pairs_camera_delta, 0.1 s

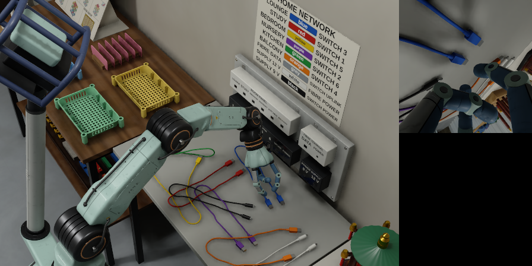R 226 188 1823, 29 94 19, 40 7 -91, 31, tips 0 29 102, 18 10 147, -19 10 147. Base. Camera 1465, 1 -72 -70

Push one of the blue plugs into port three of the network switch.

position x=+0 y=+2 z=+2 rotation rx=+0.3 ry=-0.1 rz=+0.0 grip=-1 thumb thumb_x=+0 thumb_y=+0 thumb_z=+0 index index_x=+0 index_y=+0 index_z=+0 middle middle_x=+0 middle_y=+0 middle_z=+0 | base forward=+0 left=+0 turn_left=+0.0
